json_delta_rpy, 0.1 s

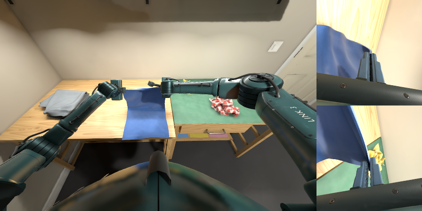R 679 -42 1004, 82 0 -58, 58 0 82, 6. L 664 229 997, 81 0 -59, 59 -1 81, 3. Base. Head 0 45. Camera 111 0 1410, 71 0 -71, 0 -100 0

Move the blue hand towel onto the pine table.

{"right": {"position": {"x": -7.9, "y": -1.3, "z": -6.7}, "rotation": {"roll": -0.1, "pitch": 0.4, "yaw": 0.2}, "grip": 0.07}, "left": {"position": {"x": -8.3, "y": -1.1, "z": -6.7}, "rotation": {"roll": 0.4, "pitch": 0.6, "yaw": -0.1}, "grip": 0.00}}
